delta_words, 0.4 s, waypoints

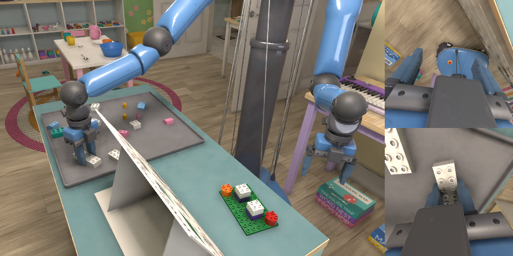R -318 572 716, 0 100 0, -52 0 -85, 30. L 403 529 617, 0 100 0, -96 0 29, 94. Base. Camera 1394, 2 53 85, 100 -4 0

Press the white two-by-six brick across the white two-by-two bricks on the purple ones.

R right 19 up 34 away 6 cw 1 close 30
